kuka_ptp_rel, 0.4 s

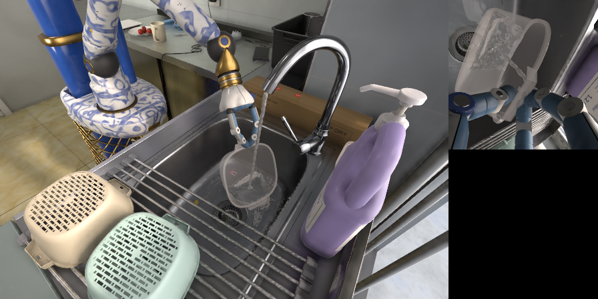R joints -6 28 9 97 -58 35 79, 669 31 855, 58 -29 -76, 71 -28 65, 4, tips 0 -18 146, 6 4 145, -5 4 146. Torso joints 362. Base. Camera 870 -338 1234, -43 57 -70, 79 61 2

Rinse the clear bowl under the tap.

PTP_REL {A1 0.90, A2 0.04, A3 -0.06, A4 -0.21, A5 0.38, A6 -0.54, A7 -1.10}
GRIP(15.4)
